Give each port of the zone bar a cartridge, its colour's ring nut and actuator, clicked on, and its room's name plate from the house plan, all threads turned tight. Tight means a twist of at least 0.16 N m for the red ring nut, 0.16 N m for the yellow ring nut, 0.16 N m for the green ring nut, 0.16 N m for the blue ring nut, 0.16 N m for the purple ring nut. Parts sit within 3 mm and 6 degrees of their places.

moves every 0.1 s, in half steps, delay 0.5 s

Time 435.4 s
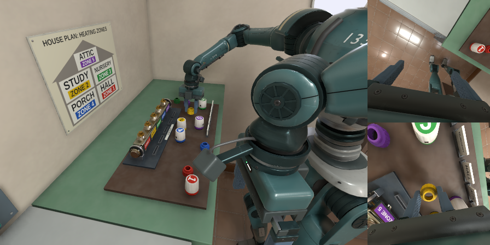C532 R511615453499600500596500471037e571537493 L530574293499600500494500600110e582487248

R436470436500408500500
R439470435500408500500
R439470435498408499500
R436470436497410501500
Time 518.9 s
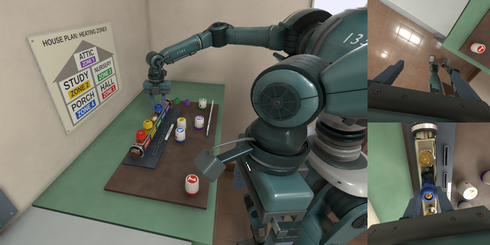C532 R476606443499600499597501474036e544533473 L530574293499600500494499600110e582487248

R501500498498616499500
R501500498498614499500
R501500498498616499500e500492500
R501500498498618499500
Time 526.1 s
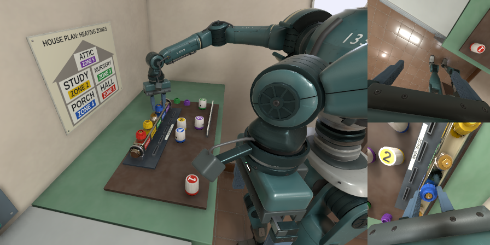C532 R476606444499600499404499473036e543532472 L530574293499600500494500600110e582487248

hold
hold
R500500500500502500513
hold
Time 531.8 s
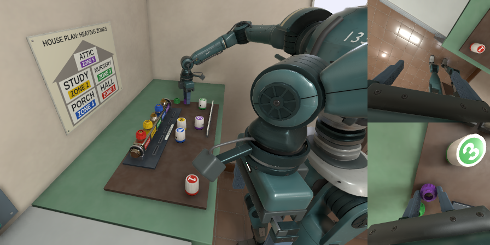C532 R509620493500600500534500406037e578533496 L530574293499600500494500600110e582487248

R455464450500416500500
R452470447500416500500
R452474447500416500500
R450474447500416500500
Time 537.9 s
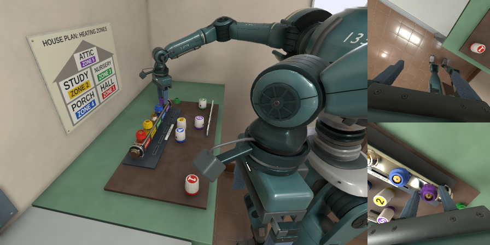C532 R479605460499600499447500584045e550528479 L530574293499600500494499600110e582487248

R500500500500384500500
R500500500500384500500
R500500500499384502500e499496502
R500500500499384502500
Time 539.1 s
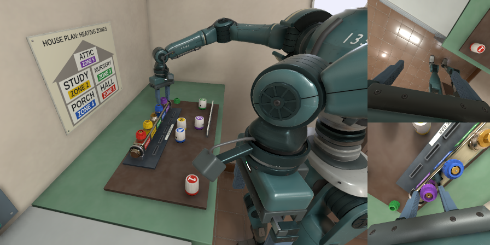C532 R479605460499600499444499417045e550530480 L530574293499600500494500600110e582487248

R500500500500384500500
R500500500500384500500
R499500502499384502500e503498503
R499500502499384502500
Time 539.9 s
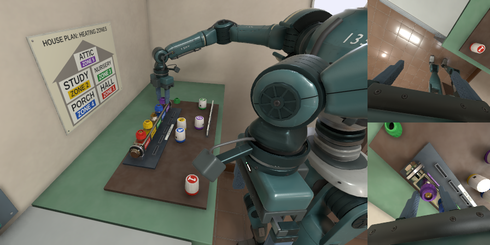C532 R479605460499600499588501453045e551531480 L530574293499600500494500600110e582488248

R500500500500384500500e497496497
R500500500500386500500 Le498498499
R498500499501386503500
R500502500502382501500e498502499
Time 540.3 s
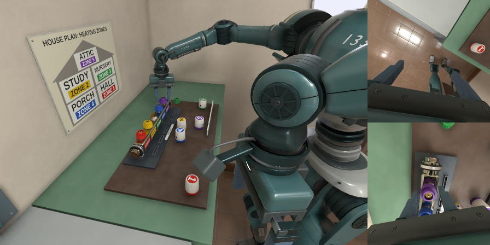C532 R479605460499600499594502533045e551532480 L530574293499600500494500600110e583488248

R500498500500390500500
R500500500500430500500
R500500500500474500500
hold
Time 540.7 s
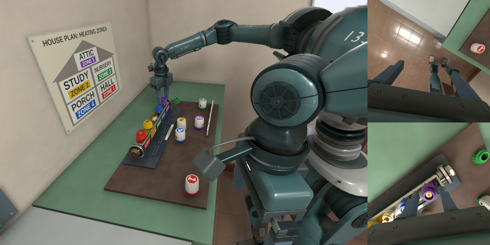C532 R479605460499600499540501592045e551532480 L530574293500600500494500600110e582488248

R500500500500500500500
hold
R500500500500500500460
R500500500500500500460
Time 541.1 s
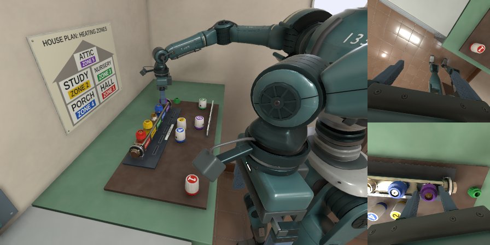C532 R479605460499600499488501599045e551532480 L530574293499600500494499600110e582488248

R500500500500500500460
hold
R500500500500508500500
R500500500500546500500
R500500500500588500500
R500500500500612500500
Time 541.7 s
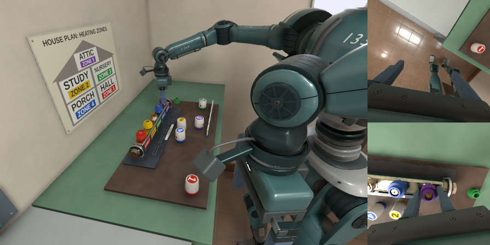C532 R479605461499600499488501599037e551532480 L530574293499600500494500600110e582488248

R500500500500616500500e500496500
R500500500498616499500
R501500498498616499500
R501500498500616500500
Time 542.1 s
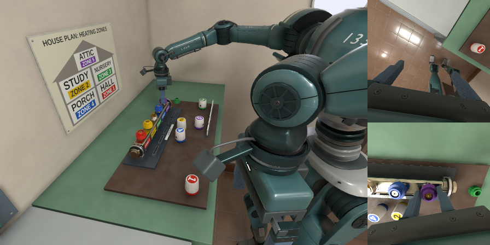C532 R479605461499600499510501600037e551532480 L530574293499600500494500600110e582488248

R501500498500618500500e500496500
R501500498500618500500
R501500498500616500500
R501500498498614499500
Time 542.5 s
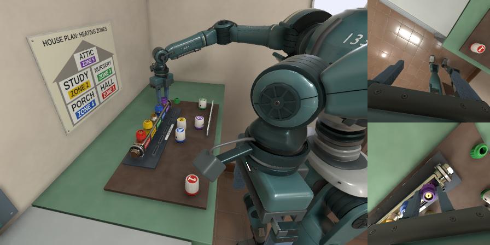C532 R479605461499600499580501560037e551532480 L530574293499600500494500600110e582488248

R501500498498616499500e500494500
R501500498500616500500
R499500497500616500500
R499500497498616499500
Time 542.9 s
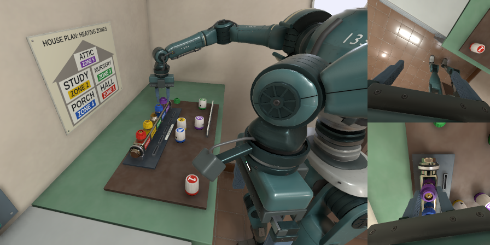C532 R480605461499600499598501481037e551531480 L530574293499600500494500600110e582488248

R499500497498616499500
R499500497498616499500e500494500
R499500497498618499500
R498500499498616499500
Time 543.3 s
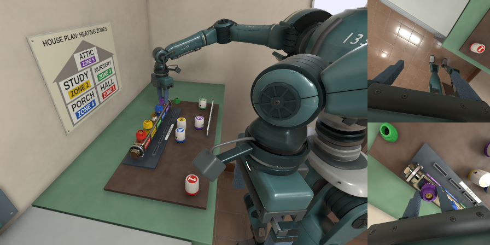C532 R480605461499600500552500414037e550530480 L530574293499600500494499600110e582488248

R498500499498618499500
R498500499500618500500
R498500499500616500500e500492500
R498500499500616500500
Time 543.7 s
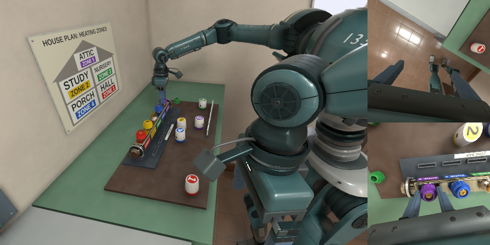C532 R480605461499600500472499404037e550530479 L530574293499600500494500600110e583488248

R498500499500616500500
R500500500500616500500
R500500500500616500500
R500500500500616500500
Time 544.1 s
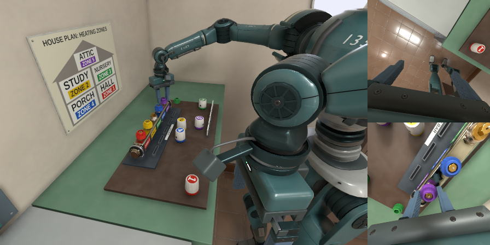C532 R480605460499600499410499457037e550529479 L530574293499600500494500600110e583488248

R500500500500610500500e498496499
R500500500500570500500
R500500500500526500500
hold
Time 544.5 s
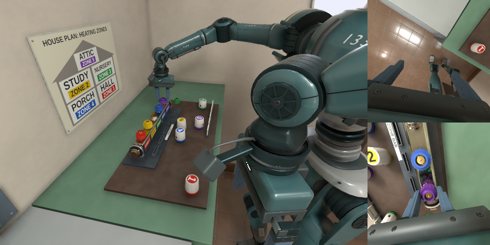C532 R479605460499600499407499538037e550529479 L530574293499600500494500600110e583488248

hold
R500500500500500500510
R500500500500500500508
hold
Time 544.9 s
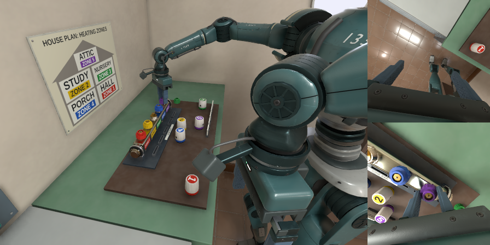C532 R479605461499600499447500585037e550528479 L530574293499600500494499600110e582488248

hold
R500500500500492500500
R500500500500454500500
R500500500500412500500
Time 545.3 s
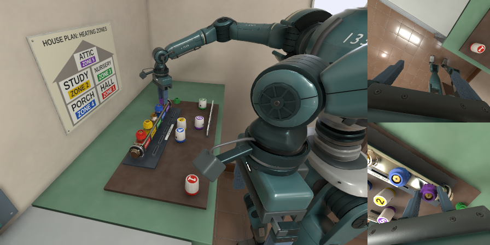C532 R479605460499600499447500585046e550528479 L530574293499600500494500600110e582488248

R500500500500388500500
R500500500500384500500e500498500
R500500500500386500500
R500500500499386502500
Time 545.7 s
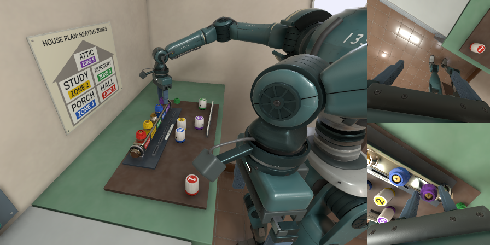C532 R479605460499600499443500582045e550529479 L530574293499600500494500600110e582488248

R500502500499382502500
R500500500500384500500
R500500500500386500500
R500500500500384500500
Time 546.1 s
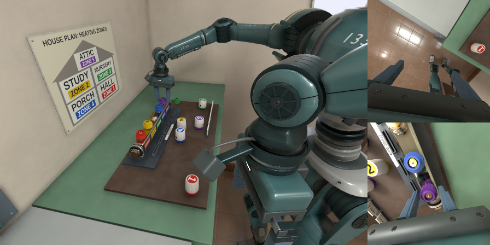C532 R479605460499600499402499518045e550529479 L530574293499600500494499600110e582487248

R500500500501384503500e501496503
R500500500501384503500
R500498500500384500500
R500500500500384500500
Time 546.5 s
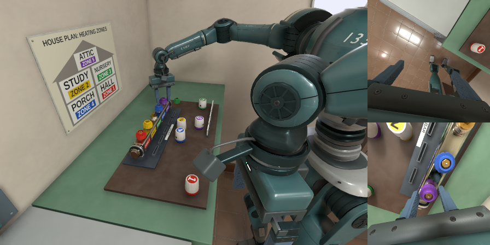C532 R479605460499600499421499439045e550530479 L530574293499600500494500600110e582487248

R500502500500386500500
R502500501500384500500
R499498502500384500500
R499500502500384500500e502498501
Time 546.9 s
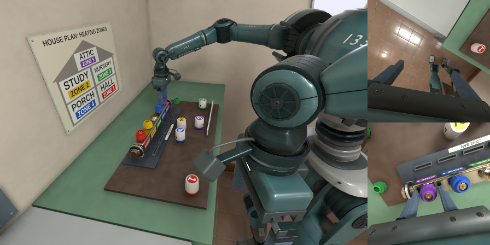C532 R479605460498600499492499400045e550530480 L530574293499600500494500600110e583488248

R500500500500384500500
R501500498500384500500
R500500500500384500500
R500500500500384500500
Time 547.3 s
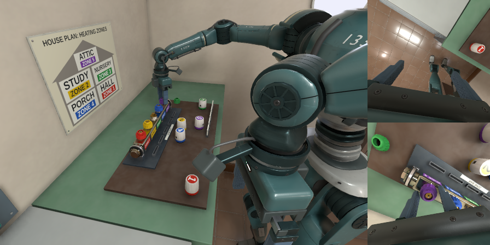C532 R480605460499600499568500427045e551531480 L530574293499600500494499600110e583488248

R500500500499384502500e498494499
R500502500500384500500
R499500502500384500500
R500502500500384500500
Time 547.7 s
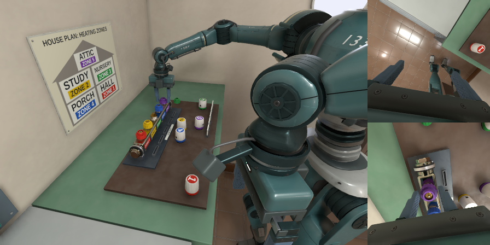C532 R480605460499600499600501502045e550532480 L530574293499600500494499600110e583488248

R500498500499382502500
R500500500500392500500
R500500500500432500500
R498500499500474500500
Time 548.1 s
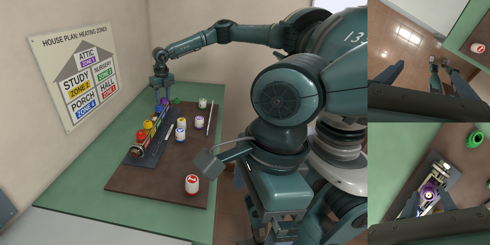C532 R480606460499600499566501575045e550531480 L530574293499600501494499600110e582487248

hold
R500500500
R500500500500500500460
R500500500500500500460
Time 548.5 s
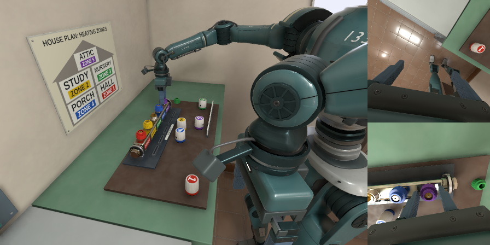C532 R479606461499600499493501600045e551532480 L530574293499600500494500600110e582487248

R500500500500500500461
hold
R500500500500508500500
R500500500500548500500
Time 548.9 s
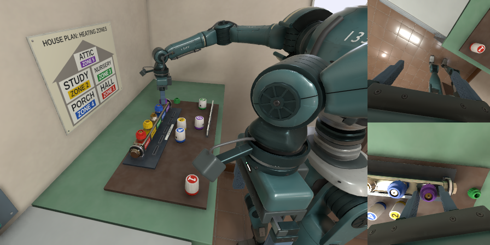C532 R479605461499600499489501599044e551532480 L530574293499600500494499600110e582487248

R500500500500590500500
R500500500500612500500
R500500500500614500500e498490499
R502500501500616500500
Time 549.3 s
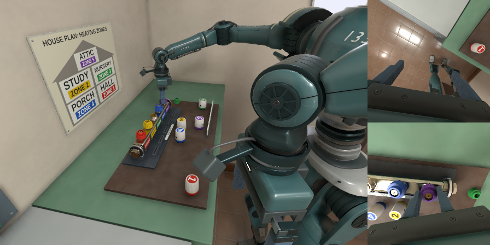C532 R479606461499600499489501599036e551532480 L530574293499600500494499600110e582487248

R503500499500616500500
R503500499500618500500
R501500498500616500500
R501500498498616499500
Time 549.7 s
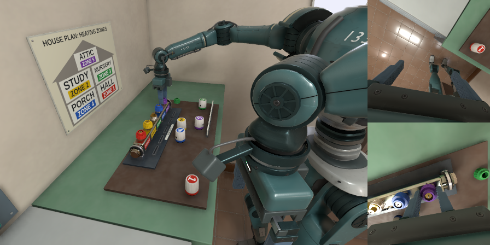C532 R479606461499600499549502587036e551532480 L530574293499600500494500600110e582487248

R501500498498618499500
R501500498498616499500
R501500498498618499500e498494499
R501500498498616499500
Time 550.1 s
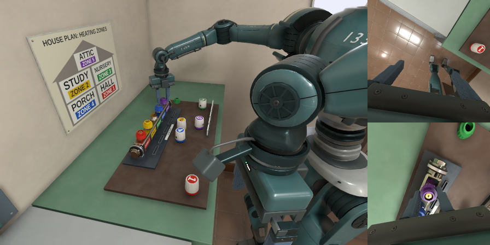C532 R479606461499600499598502522036e551531480 L530574294499600500494500600110e582487248

R501500498498616499500
R501500498498618499500
R501500498498616499500
R499500497498616499500e500492500
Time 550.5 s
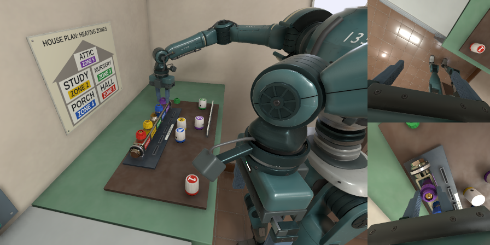C532 R480606461499600500582501442036e551531480 L530574293499600500494500600110e582487248

R499500497498616499500
R499500497498618499500
R499500497497616501500
R499500497497616501500
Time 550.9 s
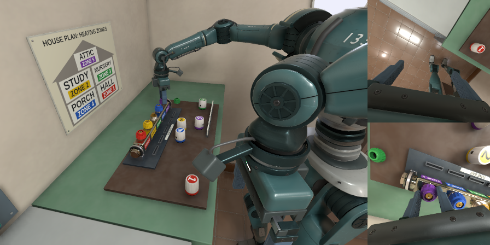C532 R480606461499600500512500401036e550531480 L530574293499600500494500600110e582487248

R498500499497616501500
R498500499499616502500
R498500499499616502500e500494500
R498500499499616502500
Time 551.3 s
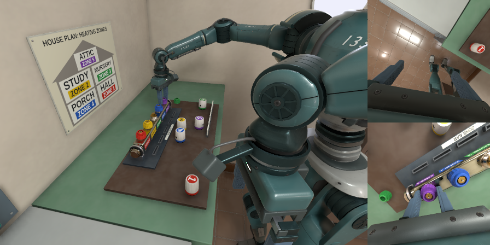C532 R480606460499600500434499425036e550530479 L530574293499600500494499600110e583488248

R500500500499616502500
R500500500499618502500
R500500500500610500500
R500500500500568500500
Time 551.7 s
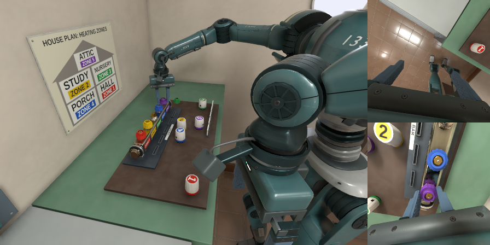C532 R479606460499600499400499498036e550529479 L530574293499600500494499600110e583488248

hold
R500500500500504500500
hold
R500500500500500500510
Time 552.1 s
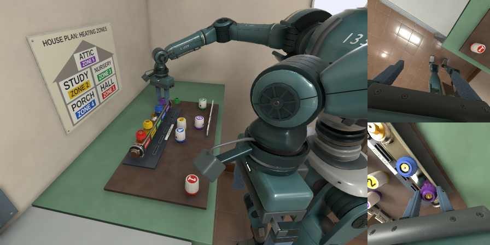C532 R479606460499600499432500573036e550529479 L530574293499600500494500600110e582488248

hold
hold
hold
R500500500500494500500
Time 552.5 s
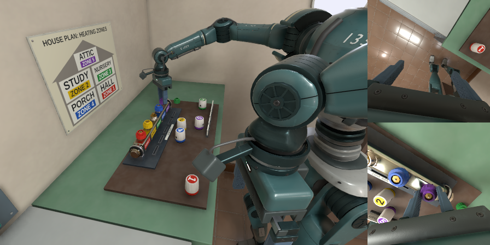C532 R479606460499600499448500585036e550529479 L530574293499600500494500600110e582488248

R500500500500456500500e500494500
R500500500499416502500
R500500500499396502500
R500500500500390500500
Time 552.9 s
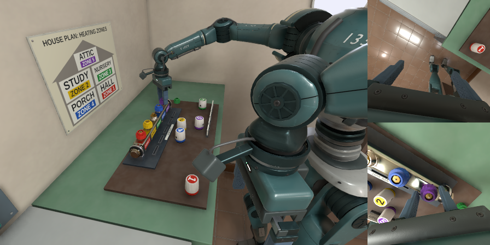C532 R479606460499600499448501585046e550529479 L530574293499600500494500600110e582488248

R500500500502388501500
R500500500502390501500
R500500500500392500500
R500500500500390500500e500498500
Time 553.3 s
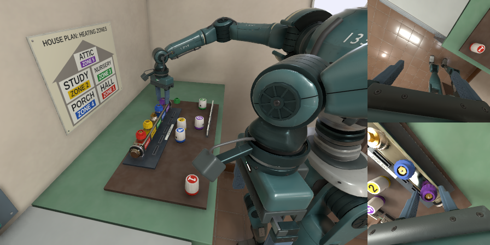C532 R479606460499600499414500551046e550529479 L530574293499600501494499600110e582487248

R500500500500388500500
R501500498499390502500
R501500498500390500500
R500500500500390500500
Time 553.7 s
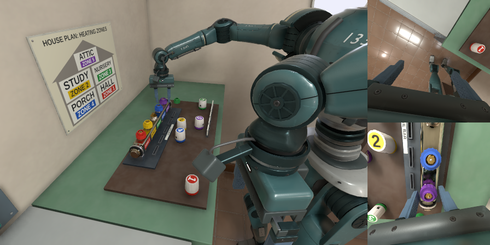C532 R479606460499600499403499474046e550530479 L530574293499600500494499600110e582487248

R500500500500390500500
R501500503500388500500
R502500501500388500500e498494499
R500500500499390502500
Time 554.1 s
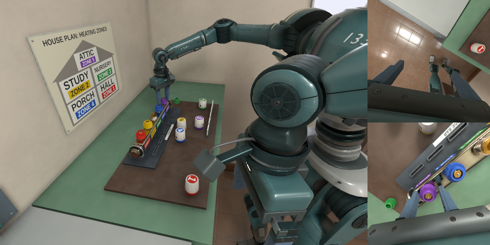C532 R480606460499600499451499413046e550530480 L530574293499600500494499600110e582487248

R498500499499392502500
R499500502500390500500
R500500500500388500500
R500500500500390500500
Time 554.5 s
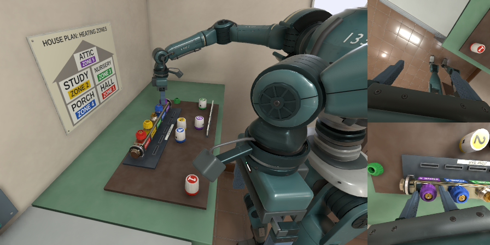C532 R480606460499600499529499404046e550531480 L530574293499600500494500600110e582487248

R500500500500390500500
R499500502500390500500
R500500500500392500500
R500500500500398500500
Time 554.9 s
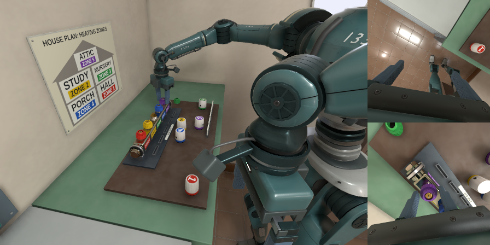C532 R479606460499600499588501453046e550531480 L530574293499600500494500600110e582487248

R500500500500432500500
Re502496501
hold
R500500500
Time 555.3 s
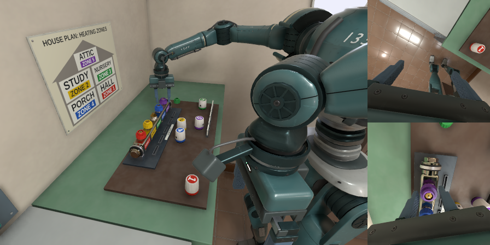C532 R479606460499600499596501529046e550532480 L530574293499600500494500600110e582487248

R500500500500500500460
R500500500500500500460
R500500500500500500460
hold
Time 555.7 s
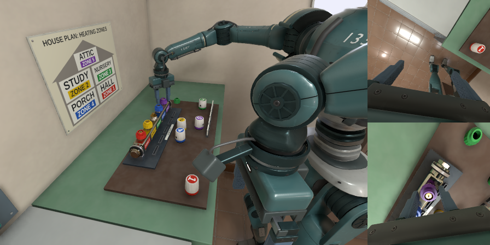C532 R480606461499600499583501556046e550532480 L530574293499600500494500600110e582488248

R500500500499508502500
R500500500500544500500
R500500500500586500500
R500500500500606500500
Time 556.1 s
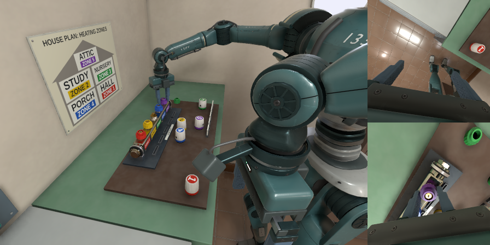C532 R480606460499600499583501556037e550532480 L530574293499600500494500600110e582488248

R500500500500610500500e498492499
R500500500500612500500
R500500500500612500500
R500500500500612500500
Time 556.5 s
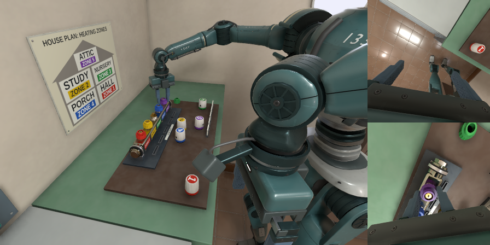C532 R480606460499600499596501528037e551532480 L530574293499600500494499600110e582488248

R500500500500612500500
R501500498500612500500
R501500498500614500500e500496500
R501500498500614500500
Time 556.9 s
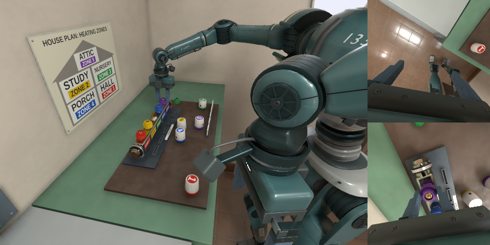C532 R479606460499600499587501451037e550531480 L530574293499600500494500600110e582488248

R501500498498614499500
R501500498498612499500
R501500498498612499500e498492499
R501500498498610499500
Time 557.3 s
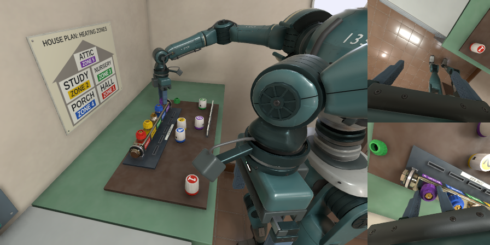C532 R479606461498600499525500403037e550531480 L530574294499600500494500600110e582488248

R501500498498614499500
R501500498498612499500
R501500498498610499500
R501500498498594499500
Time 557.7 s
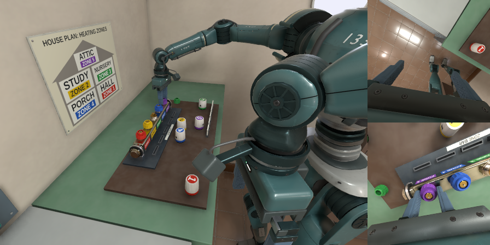C532 R479606461499600500447499415037e550530480 L530574293499600500494500600110e582488248

R499500497498574499500
R499500497500552500500
R499500497500538500500
R501500498500522500500
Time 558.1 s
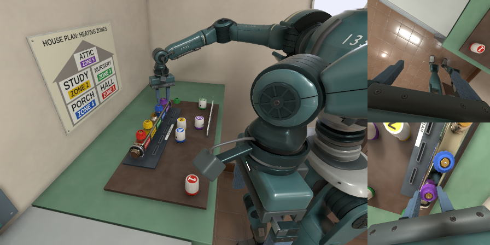C532 R479606461499600500402499479037e550530479 L530574293499600500494500600110e583488248

hold
hold
R499500497499502502512
hold
